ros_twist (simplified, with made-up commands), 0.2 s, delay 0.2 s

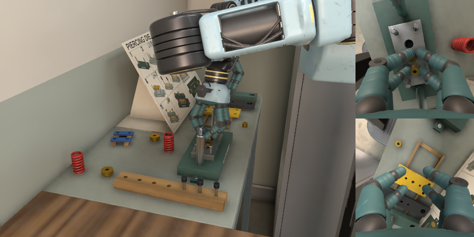R 330 -172 935, -11 18 -98, 86 51 0, 26, tips 19 -21 131, 19 21 131, -19 21 132, -19 -21 131. L 332 70 881, 6 28 -96, 98 -21 0, 0, tips 19 10 129, 19 -7 128, -19 -13 131, -19 14 130. Base. Camera 166 850 1273, 28 -87 -40, -95 -30 -1

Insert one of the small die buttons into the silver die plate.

right_twist: {linear: {x: 0.000, y: 0.000, z: 0.000}, angular: {x: 0.00, y: 0.00, z: 0.00}}
right_gripper: {position: 0.026}
right_thumb: {thumb_x: 0.000, thumb_y: 0.000, thumb_z: 0.000}
right_index: {index_x: 0.000, index_y: 0.000, index_z: 0.000}
right_middle: {middle_x: 0.000, middle_y: 0.000, middle_z: 0.000}
right_ring: {ring_x: 0.000, ring_y: 0.000, ring_z: 0.000}
left_twist: {linear: {x: -0.008, y: 0.008, z: -0.004}, angular: {x: -0.28, y: -0.01, z: 0.47}}
left_gripper: {position: 0.000}
left_thumb: {thumb_x: 0.000, thumb_y: -0.013, thumb_z: -0.007}
left_index: {index_x: 0.000, index_y: 0.016, index_z: -0.012}
left_middle: {middle_x: 0.000, middle_y: 0.024, middle_z: -0.010}
left_ring: {ring_x: 0.000, ring_y: -0.019, ring_z: -0.010}
cmd_vel: {linear: {x: 0.000, y: 0.000}, angular: {z: 0.00}}
